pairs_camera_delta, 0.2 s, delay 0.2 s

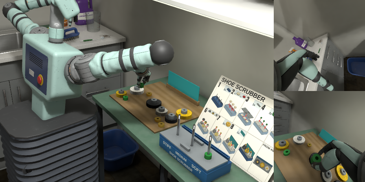R 24 -33 1644, -23 76 61, 69 -32 65, 12, tips 13 21 104, 14 55 105, 5 37 55. L -381 -410 1955, -2 89 45, -19 43 -88, 81, tips 13 10 103, 18 -89 104, 3 -90 105. Base. Camera 862, 2 -89 -45

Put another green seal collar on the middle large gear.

R: position x=+59 y=-4 z=-99 rotation rx=-0.1 ry=+1.9 rz=+1.4 grip=-12 thumb thumb_x=+1 thumb_y=+13 thumb_z=-4 index index_x=+2 index_y=-14 index_z=-4 middle middle_x=+0 middle_y=+1 middle_z=-2 | L: position x=+0 y=+0 z=+0 rotation rx=+0.1 ry=+0.0 rz=+0.1 | base forward=+0 left=+0 turn_left=+0.0
